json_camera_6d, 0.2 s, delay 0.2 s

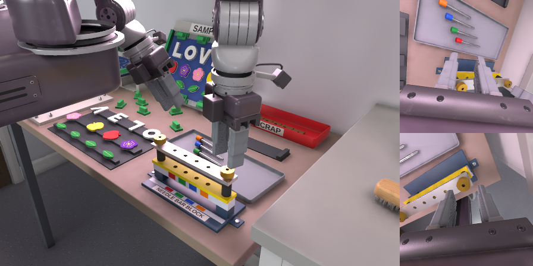R 49 37 575, -2 88 48, 50 43 -75, 38. L -63 -71 752, 49 79 37, 71 -11 -70, 30. Base. Camera 1239, 1 -88 -48
{"right": {"position": [0.049, 0.037, 0.575], "rotation": [0.866, -0.226, 0.447, 0.500, 0.426, -0.754], "gripper": 0.038}, "left": {"position": [-0.063, -0.071, 0.752], "rotation": [0.513, -0.605, 0.609, 0.706, -0.106, -0.700], "gripper": 0.030}, "base": [0.000, 0.000, 0.000]}

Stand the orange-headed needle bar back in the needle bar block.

{"right": {"position": [0.049, 0.038, 0.550], "rotation": [0.865, -0.224, 0.448, 0.500, 0.426, -0.754], "gripper": 0.046}, "left": {"position": [-0.048, -0.063, 0.784], "rotation": [0.758, -0.575, 0.309, 0.385, 0.011, -0.923], "gripper": 0.030}, "base": [0.000, 0.000, 0.000]}
